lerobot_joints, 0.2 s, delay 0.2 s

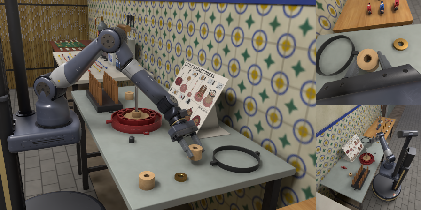R joints 37 58 73 -81 28 -74, 528 -480 51, 21 -74 -64, -96 -28 0, 52. Torso joints 429. Base. Camera -16 -1335 587, 38 86 -33, 92 -40 3
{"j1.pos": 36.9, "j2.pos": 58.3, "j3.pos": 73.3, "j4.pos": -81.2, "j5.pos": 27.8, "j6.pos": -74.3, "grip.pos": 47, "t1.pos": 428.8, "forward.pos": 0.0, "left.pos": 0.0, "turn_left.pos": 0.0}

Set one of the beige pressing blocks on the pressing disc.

{"j1.pos": 28.6, "j2.pos": 48.3, "j3.pos": 80.9, "j4.pos": -71.2, "j5.pos": 40.9, "j6.pos": -72.9, "grip.pos": 41, "t1.pos": 428.8, "forward.pos": 0.0, "left.pos": 0.1, "turn_left.pos": 0.0}
